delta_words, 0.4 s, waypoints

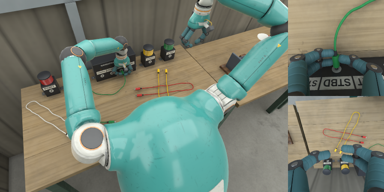R 226 464 659, 0 100 0, -91 0 -42, 22, tips 0 -20 129, 12 19 131, -12 19 131. L -111 764 767, -2 100 6, -95 0 -32, 8, tips 0 13 128, 12 -11 130, -12 -12 130. Base. Camera 1614, 2 79 62, 100 -2 0

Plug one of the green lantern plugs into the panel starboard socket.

R up 1 near 1 tipaway 0 open 1t500500500i500500500m500500500 L left 4 up 2 away 10 tipaway 0 close 8t500491495i500507496m500508496 B500500500
